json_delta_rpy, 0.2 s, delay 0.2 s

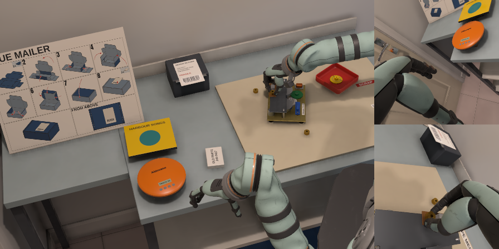R 424 -440 68, 0 1 -100, 94 -34 0, 2, tips 12 29 104, 13 52 105, 5 37 56. L 391 102 194, 0 0 -100, -100 0 0, 81, tips 13 10 103, 18 -89 104, 3 -89 105. Base. Camera 84 775 1222, 33 -62 -71, -92 -39 -8

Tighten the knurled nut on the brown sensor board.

{"right": {"position": {"x": -0.1, "y": -0.4, "z": -0.3}, "rotation": {"roll": 0.0, "pitch": -0.2, "yaw": -0.5}, "grip": 0.00, "middle": {"middle_x": 0.0, "middle_y": 0.6, "middle_z": -1.4}}, "left": {"position": {"x": 0.4, "y": -0.4, "z": -0.2}}}
